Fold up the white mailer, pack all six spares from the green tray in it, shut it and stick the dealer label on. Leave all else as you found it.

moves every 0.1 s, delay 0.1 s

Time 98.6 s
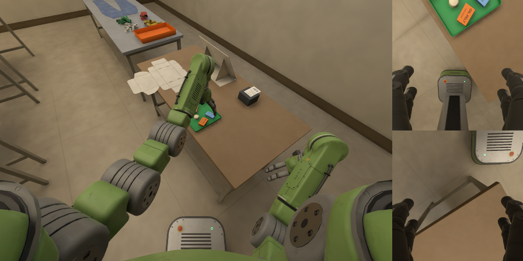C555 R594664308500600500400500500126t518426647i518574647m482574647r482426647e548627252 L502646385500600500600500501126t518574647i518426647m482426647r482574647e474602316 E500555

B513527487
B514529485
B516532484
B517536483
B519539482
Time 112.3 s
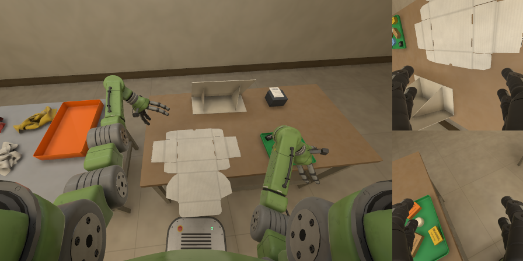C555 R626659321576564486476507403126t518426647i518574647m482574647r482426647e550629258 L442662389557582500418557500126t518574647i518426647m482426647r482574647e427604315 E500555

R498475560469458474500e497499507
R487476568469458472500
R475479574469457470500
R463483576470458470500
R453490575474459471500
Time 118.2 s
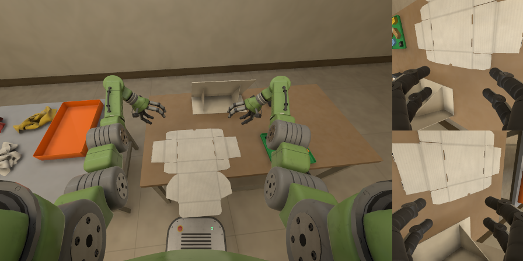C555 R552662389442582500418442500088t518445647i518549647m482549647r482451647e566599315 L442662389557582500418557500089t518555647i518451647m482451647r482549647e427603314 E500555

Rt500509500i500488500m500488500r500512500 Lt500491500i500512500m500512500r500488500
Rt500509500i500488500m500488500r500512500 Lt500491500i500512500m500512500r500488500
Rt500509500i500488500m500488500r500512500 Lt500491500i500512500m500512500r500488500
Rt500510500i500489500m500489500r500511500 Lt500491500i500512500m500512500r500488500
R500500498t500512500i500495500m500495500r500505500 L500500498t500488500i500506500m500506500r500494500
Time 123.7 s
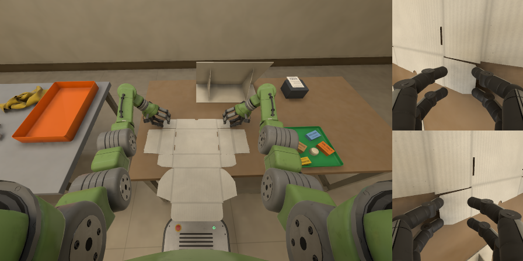C555 R542671389444583500417444500035t518472647i518523647m482523647r482469648e561605314 L451672389556583501417556500035t518529648i518477647m482477647r482532648e432609314 E500555

R485480497 L514480497t500489497
R482483497 L518482497r500487497
R479488498r500512498 L521487498r500489498
R478492498t500504500i500498500m500498500r500509499 L522491498t500495500i500503500m500503500r500491499
R476496498t500503500i500497499m500497499r500508499 L524496498t500497500i500504499m500504499r500492499
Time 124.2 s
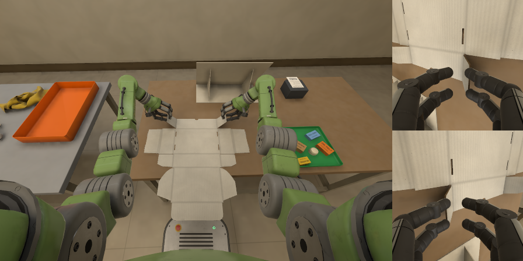C555 R536660390444583501417444500014t518484643i518514644m482514644r482481644e558603314 L458661390556583501417556500015t518516644i518486644m482486644r482520644e435607313 E500555

R475499498t500501501i500496499m500496499r500508499 L526499498t500499500i500504499m500504499r500492499
R471505498 L529505498i500503499m500503499r500494499
R469511498t500494503i500501501m500501501r500500502 L531511498t500506503i500499501m500499501r500500501
R469517498t500490504i500505502m500505502r500494503 L531517498t500510505i500495502m500495502r500506503
R471523498t500487505i500507502m500507502r500491504 L529522498t500512505i500493502m500493502r500509504
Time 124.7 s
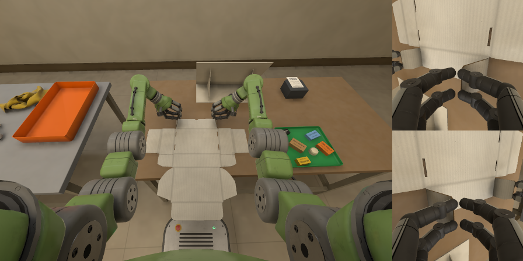C555 R521661390443582501418443500002t518493641i518511643m482511643r482492642e552604313 L472661390557582501418557500002t518506640i518489643m482489643r482508641e441608313 E500555

R477529498t500488506i500507503m500507503r500489505 L524527499t500510505i500493503m500493503r500510505
R483526499t500493502i500508502m500509502r500487503 L517525500t500507502i500491502m500491502r500512504
R492505497t500495501r500491501 L508505497r500509502
R501473497t500495500r500495500 L499473497t500506501r500505500
R508455496i500502500r500499500 L492455496t500503500
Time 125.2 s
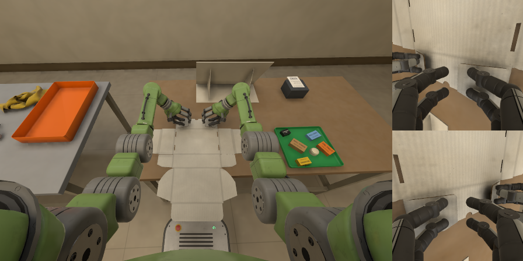C555 R512669389443582500418443500028t518478646i518521647m482522647r482477646e547608311 L481669389557582500418557500028t518522647i518478646m482478646r482523647e446611311 E500555

R514453495t500499500r500501500 L486454494t500501500
R525465491t500501500 L475465491t500499500
R536479487 L463479487
R542491483 L457491482
R544496479 L456497479e481506489
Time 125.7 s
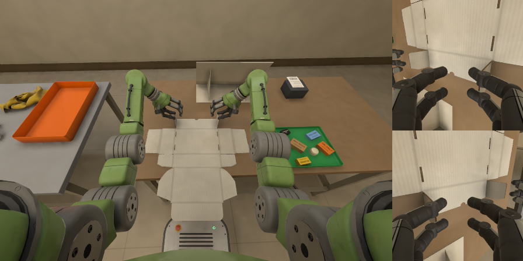C555 R523652386443582501418443500030t518477646i518523647m482523647r482477646e551603308 L471652386557582501418557500030t518523647i518477647m482477647r482523646e441607308 E500555

R544501476 L457501476
R543504474 L457504474
R543506473 L457505473
R542506473 L458506473
R541509474 L459510474
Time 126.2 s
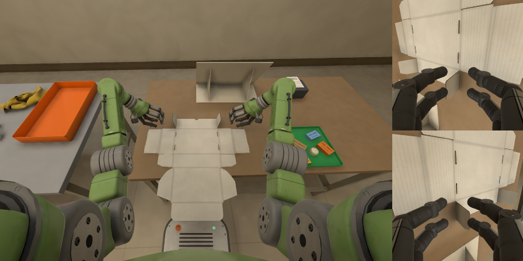C555 R548653373443582501418443500029t518477646i518523647m482523647r482477646e561605299 L445653372558582501418558500030t518523647i518477647m482477647r482523646e432611299 E500555

R540514475e515508489 L460514476
R538521479e514512492 L462522479e491502496
R534528483 L466528482
R522522489 L478523488
R509510494 L491510495
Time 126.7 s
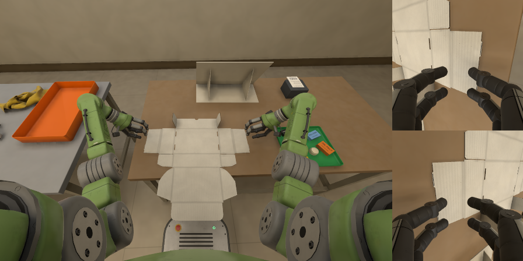C555 R567661363442582500418442500029t518477646i518523647m482523647r482477646e569609293 L427662362558582501418558500030t518523647i518477647m482477647r482523646e425613293 E500555

hold
hold
hold
hold
R500500500
L501500500
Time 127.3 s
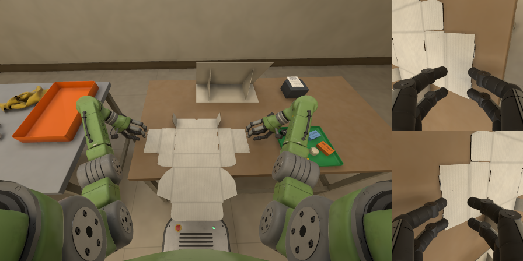C555 R569664361443582500418443500029t518477646i518523647m482523647r482477646e569610293 L425664361558582500418558500030t518523647i518477647m482477647r482523646e424614292 E500555

R500500500
hold
hold
R499509499 L501509499
R497520499 L502520499
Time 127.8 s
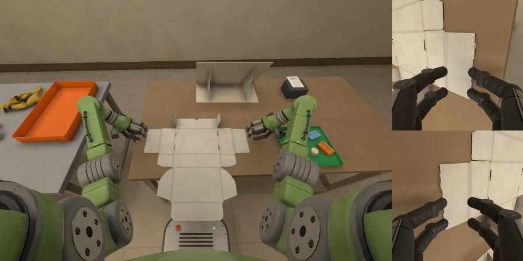C555 R569664362443582500418443500029t518477646i518523647m482523647r482477646e569610293 L425665361558582500418558500030t518523647i518477647m482477647r482523646e424614292 E500555

R496525500 L502525499
R496523500 L503523499
R493514499 L506514498
R490503499 L510504498
R488500498 L512500498
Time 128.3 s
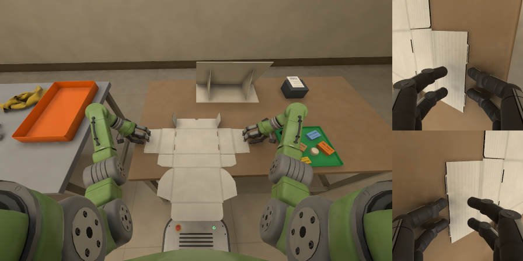C555 R567675362442582500418442500029t518478646i518523647m482523647r482477646e569616293 L427675361558582500418558500029t518522646i518477647m482477647r482523646e425619292 E500555

R488499499 L512498498
R491491500t500499501 L509491500t500502500
R492485501 L509485501r500496500
R491481504500499501500r500507499 L509482504r500492499
R490482507t500505499r500509499 L510483507t500495499r500489499
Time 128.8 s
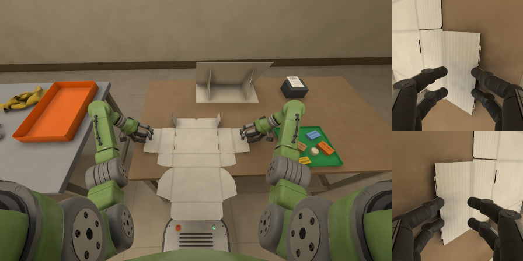C555 R563671362444583500417444500034t518472648i518523647m482523647r482470648e566615292 L431671362556583501417556500035t518528647i518477647m482477647r482531648e427619291 E500555

R488484511r500512498 L512484511t500494499r500487498
R486487513t500507498r500514498 L513486513t500493499r500485498
R484489513t500508498r500515498 L516488513t500492499r500484498
R483491513t500508498r500516497 L518490513t500492498r500483497
R480493512t500507499r500515498 L520492512t500493499r500483497
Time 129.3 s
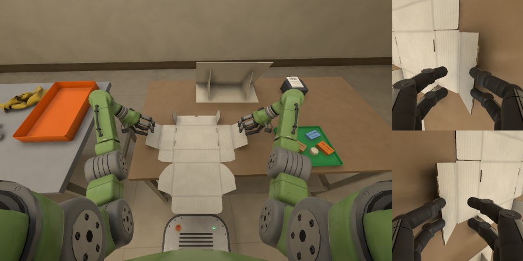C555 R558662369445583500417445499030t518477646i518523647m482523647r482473647e565610297 L435662369556583501417556500030t518523647i518477647m482477647r482527647e428614296 E500555

R480495510r500512498 L520495511r500486498
R486498506t500499501r500505500 L514498507t500501501r500495500
R495500502t500496502r500495501 L504500502t500504502r500506502
R510497499t499493502r500492502 L490497498t500506502r500509502
R520492494t499492503r500492502 L481492493t500507502r500509501
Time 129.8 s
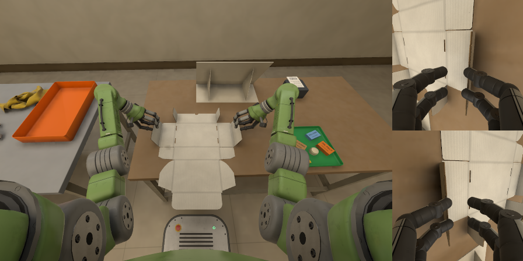C555 R553659373443582499418443499023t519483645i518523647m482523647r482484645e563607300 L440659372557582500418557500024t519517645i518477647m482477647r482516646e430611299 E500555

R513491477r500495501 L487490477e497509483
R500493458t500498500 L500493458
R491496448 L509497448
R487500447e484512456 L514500447
R483514457 L518513457
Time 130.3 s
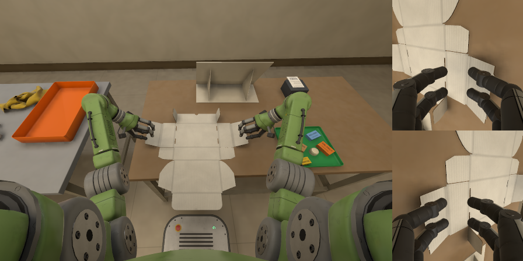C555 R556656355443582501418443499029t518477646i518523647m482523647r482477647e562609286 L438656354557582502418557500030t519523647i518477647m482477647r482523646e431615285 E500555

R481525470 L519525471
R487521485 L513522485
hold
hold
R500499498
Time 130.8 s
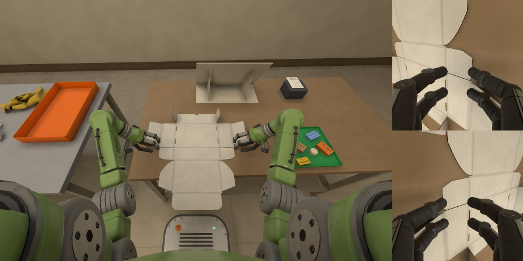C555 R550665345443582500418443499030t518477646i518523647m482523647r482477647e556617273 L444665344557582500418557500030t519523647i518477647m482477647r482523646e437622272 E500555

hold
hold
hold
R500500499 L500500499
hold
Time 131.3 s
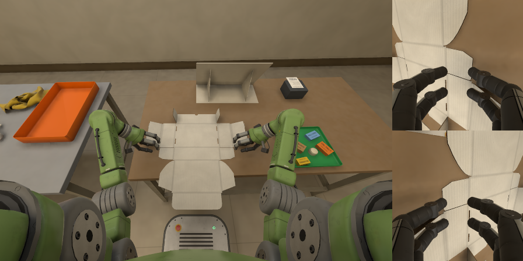C555 R550664344443582500418443499030t518477646i518523647m482523647r482477647e556616273 L444664344558582500418558500030t519523647i518477647m482477647r482523646e437622273 E500555

hold
hold
R500497499 L500497498
R500492499 L500492499
R500488499e500489500 L500488499e500478500
R500489499e500488500 L500489499e500478499
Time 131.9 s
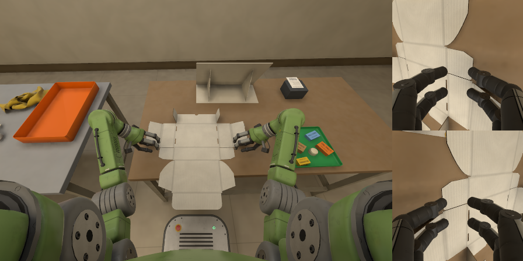C555 R550663344443582500418443499030t518477646i518523647m482523647r482477647e556616273 L444663344558582500418558500030t519523647i518477647m482477647r482523646e437621272 E500555

Le500490500
hold
hold
hold
hold
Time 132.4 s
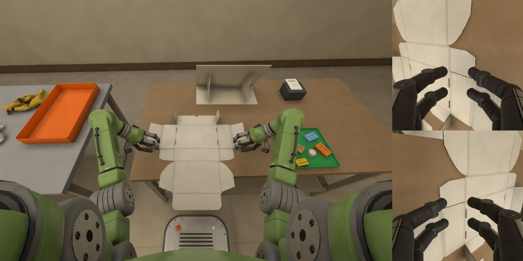C555 R550664344443582500418443499030t518477646i518523647m482523647r482477647e556616273 L444664344558582500418558500030t519523647i518477647m482477647r482523646e437619272 E500555

R496518499 L504518499
R493536499 L507536499
R493539499 L507538500
R495531499 L505531500
R493517499 L507517499
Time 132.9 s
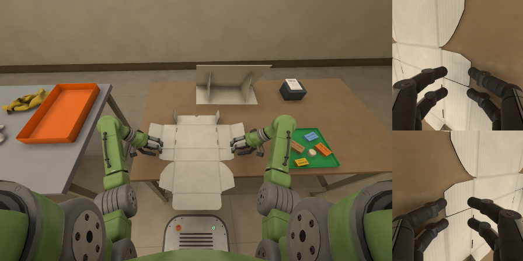C555 R547676344442582499418442499030t518477646i518523647m482523647r482477647e556622273 L447676344558582500418558500030t519523647i518477647m482477647r482523646e438625272 E500555

R490505499 L510505498
R488501498 L512500498
R489499498 L511499499500499500500
R490492499 L509492499t500501500
R491486499t501501501r500505500 L509485499r500495500
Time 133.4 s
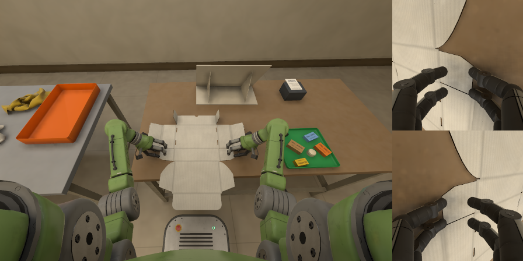C555 R543679345444583500417444499031t518476646i518523647m482523647r482473647e554624272 L450679344557582501418557500031t519524647i518477647m482477647r482527647e439627271 E500555

R490481499r500509499 L510480500r500491499
R488480498t501506499r500512498 L512480499t499493499r500488499
R485481498t500508498r500515497 L515482498t499492499r500486498
R482484499t500510498r500517497 L518484499t499490499r500484498
R479488499497500503500t500510498r500518497 L521488499497501497500t500490498r500482497
